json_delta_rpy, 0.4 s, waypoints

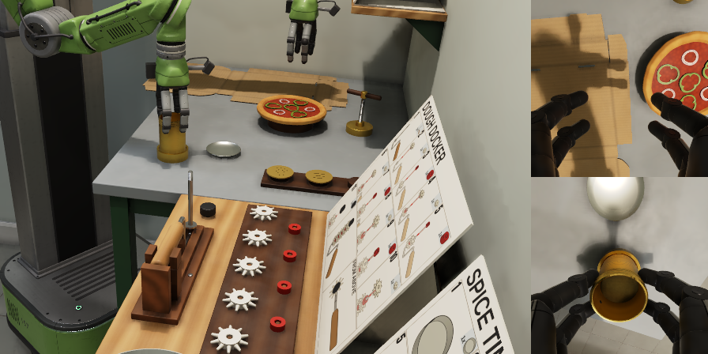R 453 -23 83, 0 0 -100, 87 -50 0, 41, tips 19 -29 146, 18 28 146, -18 28 146, -18 -29 146. L 418 442 150, 0 0 -100, 49 -87 0, 68, tips 18 42 147, 18 -42 147, -18 -42 147, -18 43 147. Base. Camera 1425 -793 605, -59 66 -46, 72 69 6

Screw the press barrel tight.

{"right": {"position": {"x": 0.9, "y": 0.0, "z": -0.9}, "rotation": {"roll": -0.3, "pitch": 0.2, "yaw": 0.0}, "grip": 0.36, "thumb": {"thumb_x": 0.2, "thumb_y": -3.1, "thumb_z": 0.0}, "index": {"index_x": 0.0, "index_y": 3.1, "index_z": 0.1}, "middle": {"middle_x": 0.0, "middle_y": 3.2, "middle_z": 0.2}, "ring": {"ring_x": 0.0, "ring_y": -2.8, "ring_z": 0.2}}, "left": {"position": {"x": 4.3, "y": -11.5, "z": -0.3}, "rotation": {"roll": 0.6, "pitch": -0.7, "yaw": -0.5}, "grip": 0.35, "thumb": {"thumb_x": 0.0, "thumb_y": -11.6, "thumb_z": -0.3}, "index": {"index_x": 0.0, "index_y": 12.9, "index_z": -0.4}, "middle": {"middle_x": 0.0, "middle_y": 12.9, "middle_z": -0.4}, "ring": {"ring_x": 0.0, "ring_y": -12.8, "ring_z": -0.8}}, "base": {"forward": 0.0, "left": 0.1, "turn_left": 0.0}}
